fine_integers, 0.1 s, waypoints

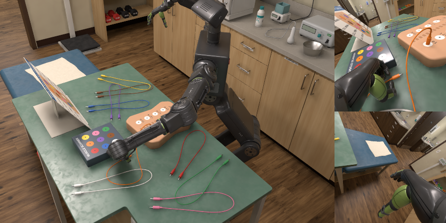R 398 -429 1110, 0 1 -100, 99 -16 -1, 96, tips 15 -12 123, 21 106 124, 4 106 125, -13 107 122, -28 104 102. L 335 571 919, -22 -24 -95, -71 71 -1, 9, tips 17 -29 106, 18 -63 107, 6 -44 74, -10 -40 66, -21 -39 59. Base. Camera -18 1537 1989, 13 -77 -62, -98 -18 1
39825,-42876,111040,-23853,-20313,-18,9600,1495,-1206,12306,2111,10567,12423,395,10634,12532,-1254,10670,12162,-2814,10437,10222,33529,57141,91880,10793,-26226,1992,902,1741,-2919,10599,1785,-6276,10697,629,-4366,7433,-976,-4044,6635,-2099,-3900,5947,0,0,0

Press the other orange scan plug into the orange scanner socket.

39748,-42875,111047,-23844,-20306,-8,9600,1492,-1200,12307,2113,10562,12425,393,10631,12533,-1256,10666,12164,-2815,10434,10224,33750,56799,89949,10733,-26234,1752,1001,1744,-2906,10605,1756,-6457,10847,625,-4372,7447,-980,-4052,6652,-2152,-3906,5983,-11,13,10
